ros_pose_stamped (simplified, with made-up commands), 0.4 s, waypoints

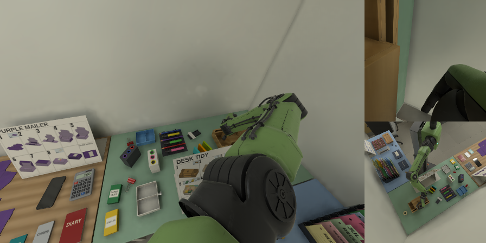R 198 -751 131, -50 -77 -40, 85 -52 -7, 11, tips 16 28 125, 15 64 126, 6 44 68, -10 42 59. Base. Head -49 46. Camera 103 -61 728, 46 -52 -72, -75 -66 0
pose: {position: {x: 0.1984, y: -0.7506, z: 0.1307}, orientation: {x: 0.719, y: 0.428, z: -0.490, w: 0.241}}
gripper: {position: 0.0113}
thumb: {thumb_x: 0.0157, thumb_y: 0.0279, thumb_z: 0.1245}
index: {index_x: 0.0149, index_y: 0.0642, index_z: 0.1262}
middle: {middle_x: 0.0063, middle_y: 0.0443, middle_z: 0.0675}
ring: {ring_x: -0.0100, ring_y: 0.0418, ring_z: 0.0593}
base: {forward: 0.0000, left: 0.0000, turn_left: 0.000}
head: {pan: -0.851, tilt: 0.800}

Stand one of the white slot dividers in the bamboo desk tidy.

pose: {position: {x: 0.1999, y: -0.7511, z: 0.1137}, orientation: {x: 0.719, y: 0.428, z: -0.490, w: 0.242}}
gripper: {position: 0.0000}
thumb: {thumb_x: 0.0155, thumb_y: 0.0329, thumb_z: 0.1233}
index: {index_x: 0.0158, index_y: 0.0584, index_z: 0.1241}
middle: {middle_x: 0.0062, middle_y: 0.0444, middle_z: 0.0678}
ring: {ring_x: -0.0101, ring_y: 0.0419, ring_z: 0.0592}
base: {forward: 0.0001, left: 0.0000, turn_left: 0.000}
